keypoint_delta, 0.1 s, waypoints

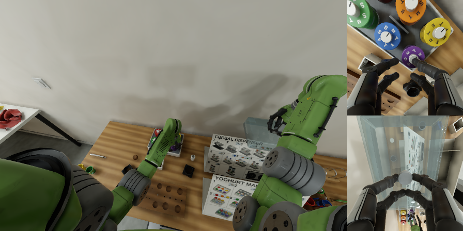R 499 487 317, 0 100 0, -21 0 -98, 24, tips 18 -19 146, 18 20 146, -18 6 142, -18 -5 142. L -4 754 348, 0 100 1, 91 -1 42, 27, tips 19 21 147, 18 -21 147, -18 -21 146, -18 20 146. Base. Camera 876, 0 77 64, 100 0 0

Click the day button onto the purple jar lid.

R484500512497500484503500512t500518493i500473488m500491496r500509496 L498493502503500500495499496t500502501i500500500m500500500r500500500 B500500500
